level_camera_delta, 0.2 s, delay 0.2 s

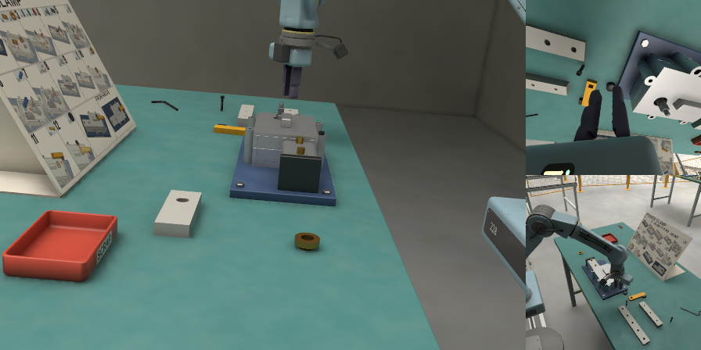R 76 210 1183, 0 100 0, 45 0 -90, 17. Base. Camera 317, 3 31 95, 100 -8 0

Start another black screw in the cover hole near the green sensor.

R492513535500423500500 B500500500
